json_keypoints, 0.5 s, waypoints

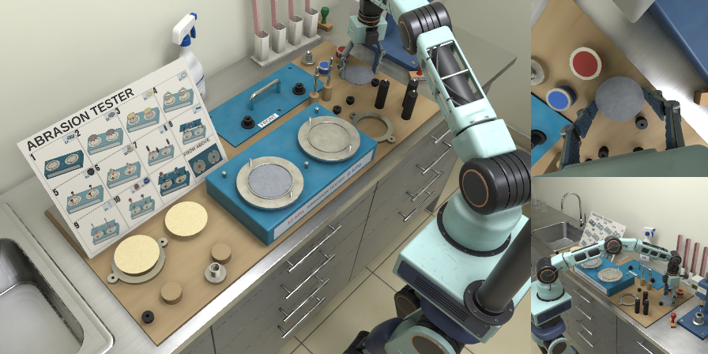R 604 -365 28, 0 0 -100, -51 -86 0, 99. Base. Camera -84 734 1002, 45 -46 -76, -70 -71 1
{"arm": {"points": [604.6, -365.2, 147.7, 634.0, -313.5, 27.8, 573.9, -416.0, 27.6]}, "base": [0.0, 0.0, 0.000]}

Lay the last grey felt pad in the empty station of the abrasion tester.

{"arm": {"points": [575.4, -337.4, 234.2, 604.4, -286.4, 114.3, 545.2, -387.4, 114.2]}, "base": [-0.1, 0.1, 0.000]}
